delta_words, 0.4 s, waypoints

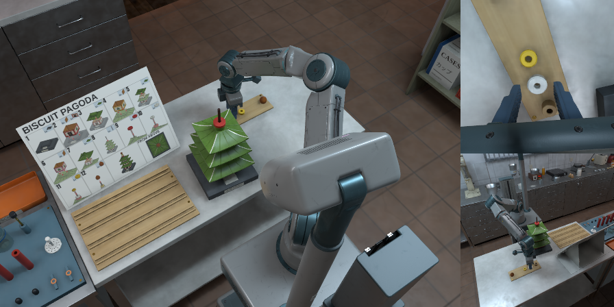R -6 1161 1003, 0 100 0, 29 0 -96, 44. Base. Camera 1195, -1 82 58, 100 1 0

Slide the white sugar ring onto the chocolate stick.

R down 19 B500500500
